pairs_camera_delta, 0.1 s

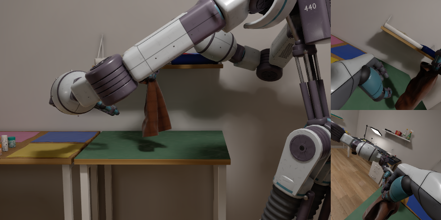R -56 -139 1890, -9 99 -8, -94 -11 -33, 0, tips 21 49 154, 30 61 154, 6 65 155. L -206 1 1897, 84 41 35, 31 17 -94, 34, tips 21 -31 153, 30 -85 155, 6 -85 154. Base. Camera 1202, -1 -99 -14

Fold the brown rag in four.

R: position x=+0 y=-2 z=-3 rotation rx=+1.0 ry=+0.0 rz=+0.0 thumb thumb_x=+2 thumb_y=+12 thumb_z=-3 index index_x=-1 index_y=-7 index_z=-3 middle middle_x=+0 middle_y=-5 middle_z=-2 | L: position x=+0 y=+0 z=+0 grip=-1 thumb thumb_x=+0 thumb_y=+0 thumb_z=+0 index index_x=+0 index_y=+0 index_z=+0 middle middle_x=+0 middle_y=+0 middle_z=+0 | base forward=+0 left=+0 turn_left=+0.0
